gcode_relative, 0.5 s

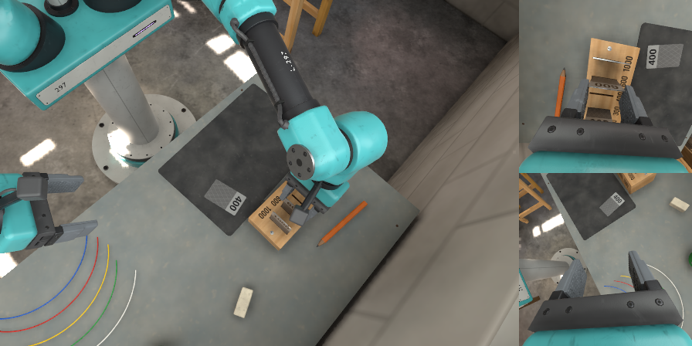R 573 -295 194, 25 62 -74, 92 -38 -1, 68. L 826 -19 97, -2 -36 -93, -100 4 0, 50. Camera 841 -216 680, -18 30 -94, 75 66 7

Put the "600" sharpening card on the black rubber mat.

T2 G91 G1 X-33.5 Y-7.6 Z39.1 A6.3 B-0.3 C0.0 S40.0
